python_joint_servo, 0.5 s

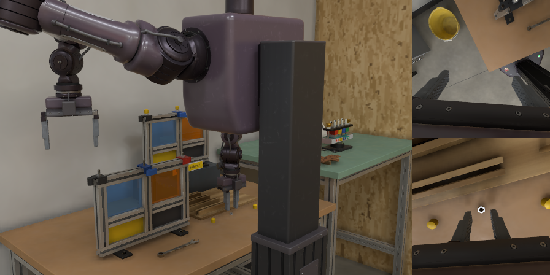R joints 70 53 -124 77 -39 -2 -52, 417 -381 757, -1 0 -100, -18 -98 0, 32. L joints 147 69 -141 129 -82 16 -67, 363 304 1116, 0 0 -100, -50 -87 0, 110. Torso joints 839. Base. Camera -686 857 1344, 70 -69 -19, -71 -71 -1
right.servo_j([1.225, 0.922, -2.159, 1.343, -0.688, -0.027, -0.911])
right.gripper.move(0.032)
left.servo_j([2.560, 1.197, -2.454, 2.259, -1.426, 0.283, -1.164])
left.gripper.move(0.110)
torso.move(0.839)
base.move(0.000, 0.000, 0.000)

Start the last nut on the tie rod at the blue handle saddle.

right.servo_j([1.168, 0.868, -2.155, 1.257, -0.648, -0.003, -0.917])
left.servo_j([2.561, 1.198, -2.454, 2.260, -1.427, 0.283, -1.164])
